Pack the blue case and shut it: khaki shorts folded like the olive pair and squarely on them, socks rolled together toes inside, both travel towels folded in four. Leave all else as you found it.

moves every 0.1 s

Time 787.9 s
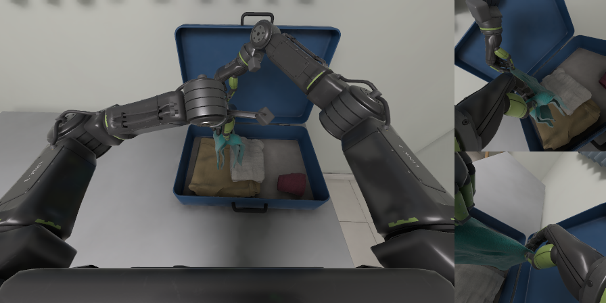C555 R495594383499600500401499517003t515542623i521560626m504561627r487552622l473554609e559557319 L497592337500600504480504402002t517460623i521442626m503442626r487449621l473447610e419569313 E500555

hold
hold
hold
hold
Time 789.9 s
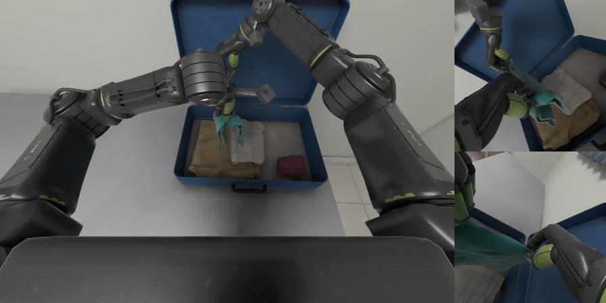C558 R495593384499600500401499517003t515542623i521560626m504561627r487552622l473554609e559556320 L496591338500600504480504402002t517460623i521442626m503442626r487449621l473447610e419568314 E500559

hold
hold
hold
hold
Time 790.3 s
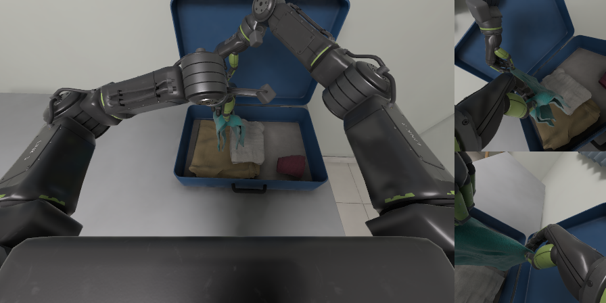C558 R495593384499600500401499517003t515542623i521560626m504561627r487552622l473554609e559556320 L496591338500600504480504402002t517460623i521442626m503442626r487449621l473447610e419568314 E500559

hold
hold
hold
hold
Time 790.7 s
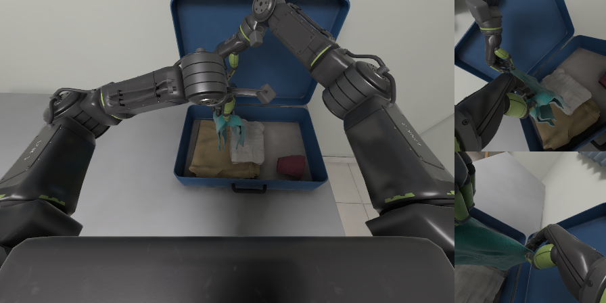C558 R495593384499600500401499517003t515542623i521560626m504561627r487552622l473554609e559556320 L496591338500600504480504402002t517460623i521442626m503442626r487449621l473447610e419568314 E500559

hold
hold
R506500499 L505502498
R512502498 L511505498500500499500
R519506498 L518509499500500498500
